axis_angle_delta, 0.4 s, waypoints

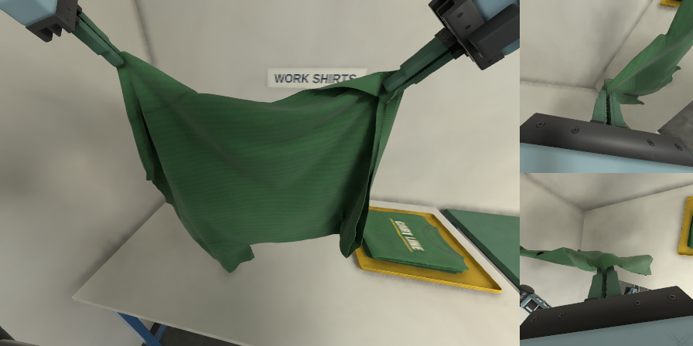R 449 -158 640, 35 54 -76, 30 -84 -46, 4. L 443 340 682, 70 -6 -71, -69 -33 -64, 3. Base. Head 9 31. Camera 101 13 664, 84 13 -52, 15 -99 0

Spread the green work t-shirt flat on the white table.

right position: -0.6 -0.3 0.2; rotation: -0.42 -0.41 0.81 14.7; gripper: 0.5
left position: -0.6 0.1 0.2; rotation: -0.15 0.22 0.96 2.2; gripper: 0.4
base: 0.0 0.0 0.0
head: 0.0 0.1
